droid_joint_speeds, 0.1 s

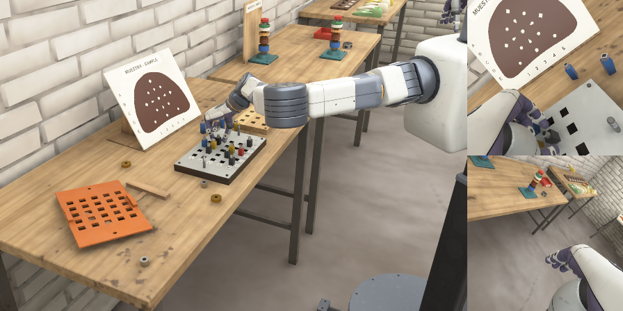R joints 118 74 -73 128 -94 113 -106, 398 -341 327, 0 0 -100, 88 -48 0, 96, tips 15 -12 123, 21 106 124, 4 106 125, -13 107 122, -28 104 102. L joints 56 95 -70 113 49 -58 71, 463 545 50, 3 3 -100, -79 -61 -4, 14, tips 15 -27 124, 15 -67 125, 6 -44 67, -10 -40 61, -22 -40 54. Torso joints 656. Base. Camera -732 1107 726, 77 -40 -49, -46 -89 0

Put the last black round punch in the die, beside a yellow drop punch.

[0.00, 0.01, 0.00, 0.00, 0.00, 0.00, 0.00, 0.00, 0.000, 0.000, 0.000, 0.000, 0.000, 0.000, 0.000, 0.000, 0.000, 0.000, 0.000, 0.000, 0.000, 0.000, 0.000, 0.14, 0.05, 0.23, 0.05, 0.27, -0.26, -0.24, 0.86, 0.000, 0.000, 0.000, 0.000, 0.000, 0.000, 0.000, 0.000, 0.000, 0.000, -0.004, 0.015, 0.000, 0.000, 0.000, 0.000, 0.000, 0.000, 0.00]
